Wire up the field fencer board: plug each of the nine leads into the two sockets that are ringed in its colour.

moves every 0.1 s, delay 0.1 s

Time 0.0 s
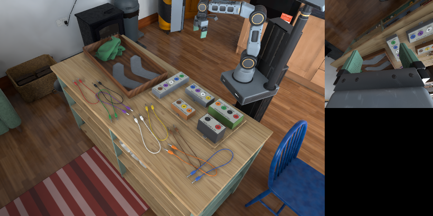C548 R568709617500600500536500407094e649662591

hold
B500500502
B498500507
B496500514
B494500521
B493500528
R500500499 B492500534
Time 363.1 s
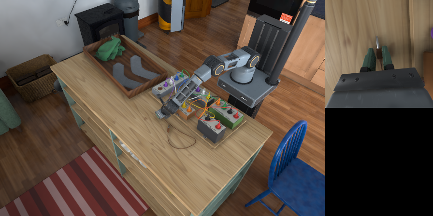C548 R499788499462581544575499566020e578702518

R501497498517500516500
R501498499517500516500
R502498498516500514500
R501498499510500509500
R500500500504500504500
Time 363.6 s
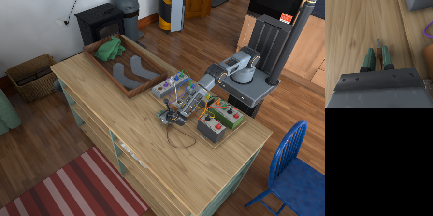C548 R500786498444552564575500566020e581710511

hold
hold
hold
hold
hold
R500503500
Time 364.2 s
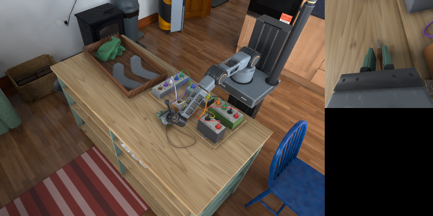C548 R500786498443550565575500566020e582712510

R500505501500500500480
R500505501
hold
hold
hold
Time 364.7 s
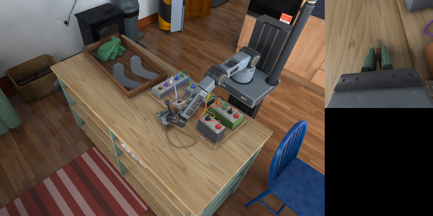C548 R500787499443550565575500566014e582713510

hold
hold
hold
R499478499
R499455498498500501500
R501442496494501502500
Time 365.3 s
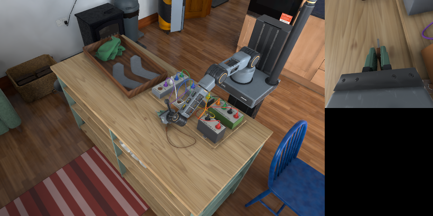C548 R499781498442550565575501566013e582711510

R504446492491502501500
R507450483486502500500
R510452476481502500500
R512456471478502499500
R512459468475502498500
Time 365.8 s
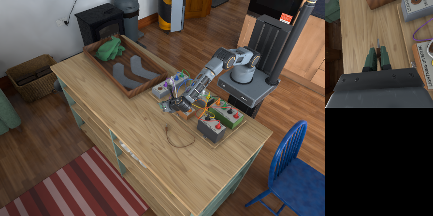C548 R503753490444564552577518561013e588685513

R512462468474502498500
R512463469473503498500
R512465469472503497500
R511466470472503497500
R511466471473503497500
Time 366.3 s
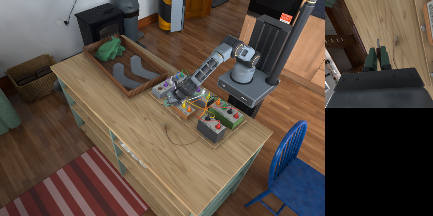C548 R510734473448584517581541542013e596670518

R510467471473503496500
R510467472473504496500
R510467472472504496500
R511467472473504496500
R510466472473504495500
